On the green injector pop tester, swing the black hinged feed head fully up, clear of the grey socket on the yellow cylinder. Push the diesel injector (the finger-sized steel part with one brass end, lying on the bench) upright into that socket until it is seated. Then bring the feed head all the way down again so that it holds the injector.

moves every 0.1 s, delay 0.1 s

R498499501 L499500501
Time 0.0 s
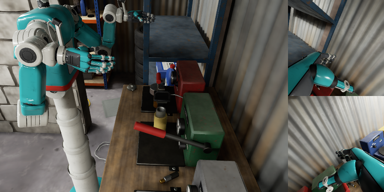C534 R479553367574518565564507424064t510492581i514569582m503570583r492570580l481569568e423595362 L508557470577519440438503422064t510508581i514431582m503430583r492430580l481431568e452599494

Rm500499500
Ri499500500m500487499r500493501l500499501 L498499501
Ri497500500m500471490r500472496l501484505
Ri496500500m501463475r501460481l504464497
Rm501473471r502466465l505459479
Rr502483468l503474470 L499500502
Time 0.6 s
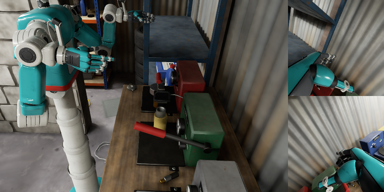C534 R479552367574518564564507424049t510492581i510569582m503532561r493530563l485534565e423595362 L508557470577519440438503422064t510508581i514431582m503430583r492430580l481431568e452599494

Rr501497481l501492475
Rm501499495r500500494l500500490
hold
Rl500500498 Lm500501500
Rm500500499l500501498 Li499500500m500513499r500507501l500501501
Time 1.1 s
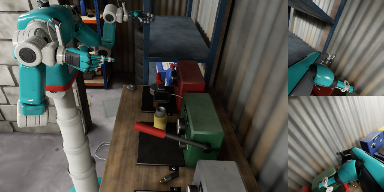C534 R479552367574518564564507424047t510492581i510569582m504529550r493526544l486525541e423595362 L508557470577519440438503422064t510508581i514431582m503430583r492430580l481431568e452599494

Li497500500m500529490r500528496l501516505
Li496500500m501536475r501542478l504536497
Lm501527472r502534465l505541479
Lm501513479r501516471l503526470
Ll501508475
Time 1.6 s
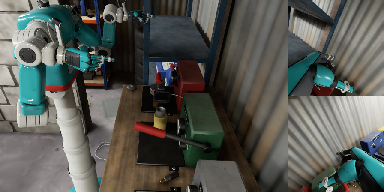C534 R479552367574518564564507424047t510492581i510569582m504529549r493526544l486526540e423595362 L508557470577519440438503422048t510508581i510431582m504470555r493474550l486475552e452599494

Lm500501495l500500490
Lm500500497r500500498
R499499502 Lm500500497l501500499
R499497505504498499500
R500494510510494497500e499500500 Lr500500499
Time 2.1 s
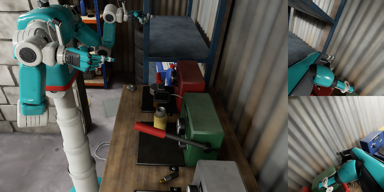C534 R479552368574516566565509425047t510492581i510569582m504529549r493526544l486526540e423595362 L508557470577519440438503422047t510508581i510431582m504471549r493474546l486475541e452599494

R500491515518490496500e496499499 Lr500500499l500500499
R499487519525487496500e495499498 Lr500500499
R497483522534483496500e495499497 Lr500500499l500500499
R495480523543479498500e494499497 Lr500500499
R493477520551475502500e494498497
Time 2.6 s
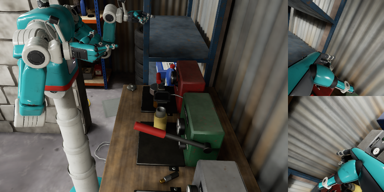C534 R478543378553471580583537458047t510492581i510569582m504529549r493526544l486526540e421595361 L508557470577519440438503422047t510508581i510431582m504471549r493474544l486475540e452599494

R492474514558471506500e493497497
R492474505566468512500e493496497
R495476495572465518500e492496497
R500480484578463523500e492496496
R507488474582461527500e493496496
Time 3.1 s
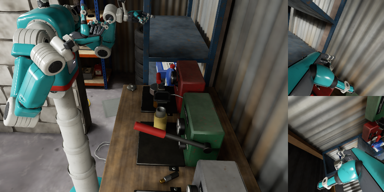C534 R476529376538409518562539568047t510492581i510569582m504529549r493526544l486526540e416593359 L508557470577518440438503422047t510508581i510431582m504472549r493474544l486475540e452599494

R515500467585460529500e493495496
R522513462588461530500
R526528462589465529500
R527542466589470528500
R525553473588477527500e494494497
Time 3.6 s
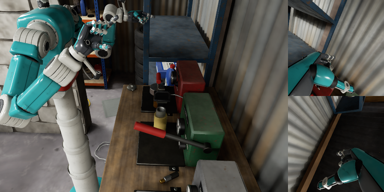C534 R488538357585474455514429569047t510492581i510569582m504529549r493526544l486526540e413591357 L508557470577519440438503422047t510508581i510431582m504472549r493474544l486475540e452599494

R520560480584484525500e494494497
R512563487579492524500e495495497
R505563494572499523500e496495497
R499559500563505523500e497495497
R493552503553508521500e498495497
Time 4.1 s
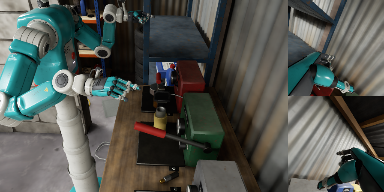C534 R496574350583556503548432445047t510492581i510569582m504529549r493526544l486526540e409588356 L508557470577519440438503422047t510508581i510431582m504472549r493474544l486475540e452599494

R490544505543510519500e498495497
R489534506533510516500e500496497
R490525506524508513500e500497498
R493515504515505508500e501498499
R496506502506502504500
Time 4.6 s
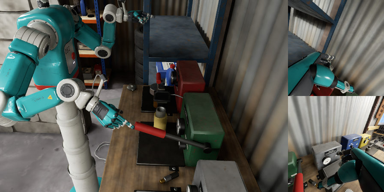C534 R492594353567567533547497412047t510492581i510569582m504529549r493526544l486526540e408587355 L508557470577519440438503422047t510508581i510431582m504471549r493474544l486475540e452599494

R498501501501501501500
hold
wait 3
R498498502
R497497503
hold
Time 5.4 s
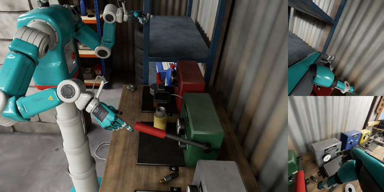C534 R491595353566567534545500411047t510492581i510569582m504529549r493526544l486526540e408586355 L508557470577519440438503422047t510508581i510431582m504471549r493474544l486475540e452599494

hold
hold
R499501501 L498501501
R499505501e504514504 L498505501e501510489
R498512501e505526507 L499512501e502518482
R498518501e506532508 L499519501e501524483
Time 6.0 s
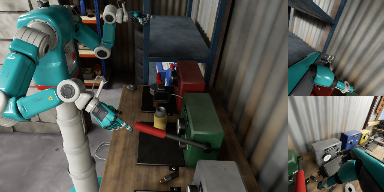C534 R491596353566567533545500411047t510492581i510569582m504529549r493526544l486526540e408589356 L508558470578518440438503422047t510508581i510431582m504472549r493474544l486475540e452600492

R499523501e506534509 L499523501e498527484
R499525501e505534510 L499526502e496528485
R498523502e504530507 L499524502e498525488
R498520502e504527504 L498521502e501522490
R499519501e505526504 L498520501e502521491
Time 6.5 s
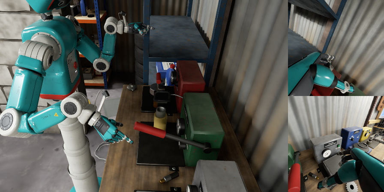C534 R491609353566567534545500411047t510492581i510569582m504529549r493526544l486526540e410609362 L508572470577518440438503422047t510508581i510431582m504472549r493474544l486475540e451617483

R499520501e505525504 L499520501e502521492
R499520501e504525504 L499520501e502521492
R499519501e505525503 L499519502e502521491
R498520501e505525504 L499520502e501521491
R498520501e504525504 L498521501e501521491
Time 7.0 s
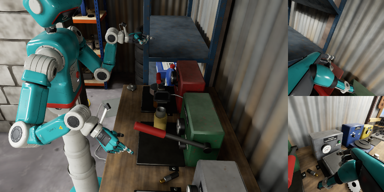C534 R491620353566567534545500411047t510492581i510569582m504529549r493526544l486526540e411620363 L509582470577519440438503422047t510508581i510431582m504472549r493474544l486475540e452626479

R499520502e505526504 L498520501e501521491
R499519502e506526505 L499519501e502520490
R499517501e507525504 L499518501e503519489
R499513501e508523502 L498514501e507516488
R498507501e507517502 L498507501e507509488
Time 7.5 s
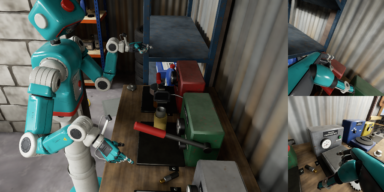C534 R491631353566567534545500411047t510492581i510569582m504529549r493526544l486526540e414637366 L508594470577518439438503422047t510508581i510431582m504472549r493474544l486475540e453639473

Re505507503 Le503502492
hold
hold
hold
hold
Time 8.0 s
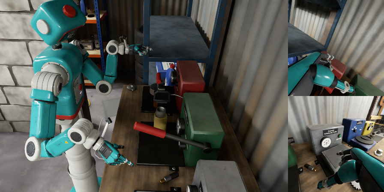C534 R491632353566567534545500411047t510492581i510569582m504529549r493526544l486526540e415639367 L508595470578518440438503422047t510508581i510431582m504472549r493474544l486475540e454640471

R501505502t500502501i500498501 L499501499503502499500e499502508
R502510502t500505501i500495501 L499501496508503497500t500499500i500501500e497504518
R502515503i500496501 L499502494512505495500e495504524
R503519503499499501500t500514502i500489502m500500499r500500499l500500499 L499503492515506495500t500497501i500502501e495503526
R504520503t500503500i500499500m499500500r500500499 L499503491516507495500t500499501e496501527
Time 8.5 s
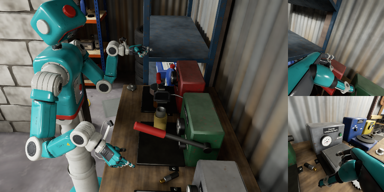C534 R492638354566567534545500411040t510497582i510565583m504529549r493526544l486526540e414640369 L508595467575523438434517426045t510507581i510432582m504472549r493474544l486475540e452641480

R504521503500500501500t500502499i500497499m499500500r500501500 L499503491516507494500t500498501e497499527
R505521503500500501500t500499499i500500499m500500501r500500501l501500500 L499502491516507494500t500499500e497498521
R506520503499500501500t500501499i500498499m501500500 L499502491516507494500t500498500i500501500e498497515
R507519503499500501500t500504500i500495500 L499502490516507494500t500487502i500513502r500500499l500500499
R509518503499500501500t500505500i500495500 L499503490516507494500t500499500i500502500
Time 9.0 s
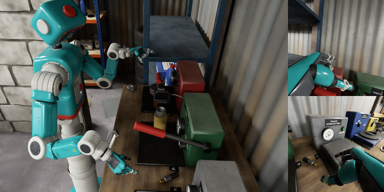C534 R495648355564569533546500411033t510502582i510560583m504529549r493527544l486526539e415642373 L508597462571533438429541443042t510504582i510433583m504471549r493474544l486475540e451641489

R512516503499500502500t500505500i500494500 L499503490516507494500
R513515503t500504500i500495500 L499502491516507495500t500504499i500495499
R514514503499500502500t500504500 L499502491516507495500t500493501i500508501
R516513503t500512499i501488499m500500499r500500499 L499502490516507494500t499500500i500501500r500500501l500500501
R517511502499500502500t502527492i503474491m500500498r500500498l500500498 L499502490516507494500t500489501i500511501r500499500l500499500
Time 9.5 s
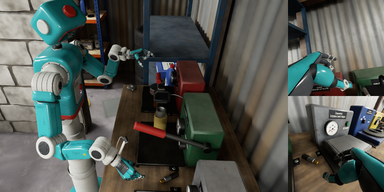C534 R502657356562571532546500411023t510508582i510552583m504529549r493526544l486526539e421644375 L509599456567545441429563468037t510501583i510438583m504471549r493474543l486475539e451638495

R517510502498500502500t500506499i500494499m499500500r500500499l500499500 L498502490516507494500t500502499i500497499l500500501
R518509502498500502500t500493501i499509502m500500501 L498502490516507494500t501487500i501512500l500500499
R518509503499500502500r500500501l500500501 L499503490516507494500t500504499i500495499l501500500
R517510503499501502500 L499503490516506495500t501489499i501511499
R516510503499501502500i500502500 L498502489516507495500t500507499i500493499
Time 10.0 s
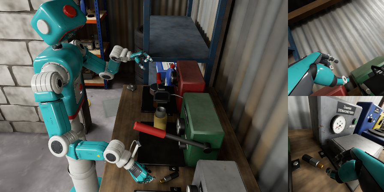C534 R512664357559574531546500411013t510515582i510547583m504529549r493526543l486525539e431644377 L509601451565555448435576498023t510492583i510447584m504472549r493473543l486474539e453634500

R514510503499500502500 L498502489516507494500
R512510504499500502500 L499502490516507494500t499506499i499493499
R510511504499500502500 L498503490516507494500t500503500
R508510505499500502500 L498503489516507494500t500499500i500501500
R506508504499500502500 L498502489516507495500
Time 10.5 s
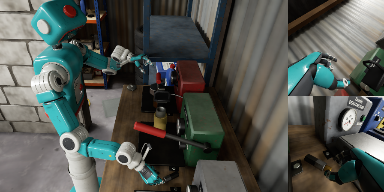C534 R521671359556578529546500411017t510512582i510549583m504529549r493526544l486526539e441641381 L509603444565563459446577533031t510497582i510441582m504472549r493473543l486474539e458627503

R503506503 L499502489516507495500t500500499i500501500
R501503502 L499503489516507494500t500490500i500512500
L498503489516507494500t500498500i500502500
L498502490516507494500
L498502489516507495500t500502500i500496500
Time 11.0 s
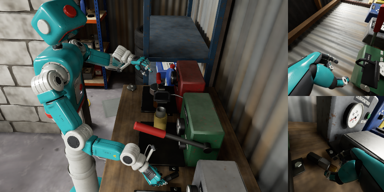C534 R523673360555579529546500411017t510512582i510549583m504529549r493526544l486526539e443641382 L509605438568567470460568561023t510492582i510447583m504472549r493473543l486474539e463621503

L498503489516506495500
L498503489516507494500i500501500
L498503490516507494500t501490499i501510499
L498503490516507494500t500498500i500502500
L498503489516507495500t500485498i501513498
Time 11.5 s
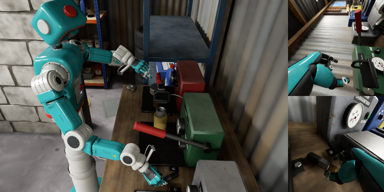C534 R523673359555579529546500411017t510512582i510549583m504529549r493526544l486526539e443641382 L509607432572567482475549584019t511489582i510450583m504472549r493473543l486474539e468615499

L498503489516507495500t499503500i499497500
L498503490516507494500
L498503490515506494500t500507501
L498502492513505496500i500498500
L498502494510504497500
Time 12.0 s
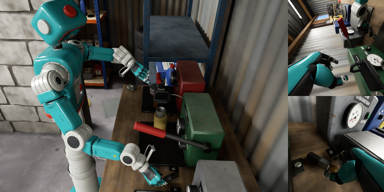C534 R523673359555579529546500411017t510512582i510549583m504529549r493526544l486526539e443641382 L509609427577563492490524597021t510490582i510448583m504472549r493473543l486474539e472609495

L498501497
L499500500501501499500
R498498501499500500500
hold
hold
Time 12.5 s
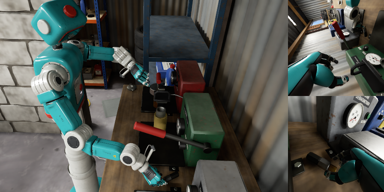C534 R522673359555579528546500411017t510512582i510549583m504529549r493526544l486526539e443641382 L509609425578562494494517598021t510491583i510448582m504472549r493473543l486474539e472608494

hold
hold
L498499502
L497498502
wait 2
R499499501
hold
L501502501t500499499i500501500
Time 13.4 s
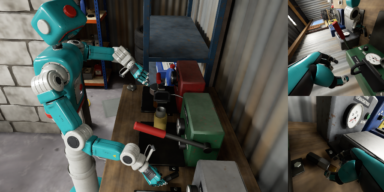C534 R523673359555579528546500411017t510512582i510549583m504529549r493526544l486526539e443641382 L508609425578562494494518598021t510491583i510448582m504472549r493473543l486474539e472608494

L504506500
L509510499t500494499i500505500
L513513498t501483497i502515497m500500499r500500499l500500499
L515514499t500495500i500504500m501500500r500501500l500500501
L514513499t501486496i501514496m500500499r500500499l500500499
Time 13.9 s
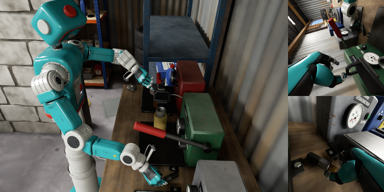C534 R523673359555579528546500411017t510512582i510549583m504529549r493526544l486526539e443641382 L513614425578562494494518598007t510481581i511457581m504472548r493473543l486474539e472610493

L513511499t500506501i499494501m500500501r500500501l500500501
L512510500t499506501
L508508501t499509502i499492502
L503503501
L499500501i500500501
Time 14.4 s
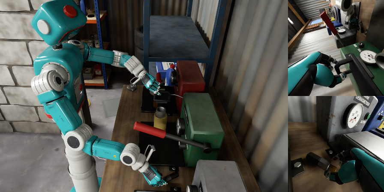C534 R523673359555579528546500411017t510512582i510549583m504529549r493526544l486526539e443641382 L520619424578562494494517598013t510485582i510452583m504472549r493473544l486474540e472612491

Li500501500e501496500
Lt500495501i500506500
Lt500495500i500507499
Lt500495500i500506500
Lt500495500i500506500
